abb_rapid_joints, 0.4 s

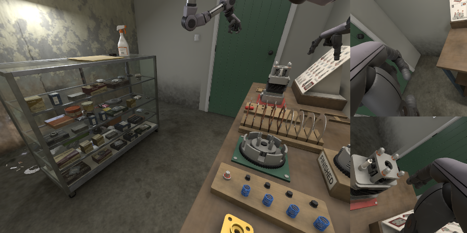R joints 3 31 94 77 -76 -91, 452 -321 1093, 30 14 -95, 8 98 17, 96, tips 15 -12 123, 26 103 125, 5 106 125, -11 40 66, -27 38 59. L joints -5 14 126 10 -83 8, 430 314 1196, 0 0 -100, -100 0 0, 13, tips 15 -27 109, 23 -66 110, 5 -43 74, -11 -40 66, -27 -37 59. Torso joints 772. Base. Camera -444 -794 1143, 29 84 -46, 95 -33 1
T_ROB_R: MoveAbsJ [2.7,31.3,93.6,76.9,-76.0,-91.0], vmax, fine, tool0;
T_ROB_R: g_MoveTo 96.0;
T_ROB_R: Set_thumb [14.9,-12.2,123.0];
T_ROB_R: Set_index [25.6,102.5,125.4];
T_ROB_R: Set_middle [5.0,106.1,125.1];
T_ROB_R: Set_ring [-11.3,40.2,65.9];
T_ROB_R: Set_little [-27.1,37.8,59.1];
T_ROB_L: MoveAbsJ [-5.4,14.0,126.1,10.4,-83.0,8.5], vmax, fine, tool0;
T_ROB_L: g_MoveTo 13.0;
T_ROB_L: Set_thumb [15.3,-26.8,108.6];
T_ROB_L: Set_index [22.7,-66.4,109.7];
T_ROB_L: Set_middle [5.0,-43.1,73.8];
T_ROB_L: Set_ring [-11.3,-40.0,65.7];
T_ROB_L: Set_little [-27.0,-37.5,59.3];
Set_torso [772.2];
Set_base [0.0,0.0,0.0];

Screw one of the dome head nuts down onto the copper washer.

T_ROB_R: MoveAbsJ [2.8,31.2,93.7,76.9,-76.0,-90.9], vmax, fine, tool0;
T_ROB_R: Set_thumb [14.9,-12.4,123.4];
T_ROB_R: Set_index [26.4,105.9,124.0];
T_ROB_R: Set_middle [5.0,105.6,125.1];
T_ROB_R: Set_ring [-11.5,40.1,65.2];
T_ROB_R: Set_little [-27.3,37.6,58.7];
T_ROB_L: MoveAbsJ [-5.4,14.2,126.1,10.5,-83.1,8.6], vmax, fine, tool0;
T_ROB_L: g_MoveTo 13.2;
T_ROB_L: Set_thumb [15.5,-27.2,108.1];
T_ROB_L: Set_index [22.9,-66.4,109.7];
T_ROB_L: Set_middle [5.0,-43.3,73.6];
T_ROB_L: Set_ring [-11.5,-40.1,65.4];
T_ROB_L: Set_little [-27.1,-37.8,58.9];
Set_base [9.6,65.6,0.0];
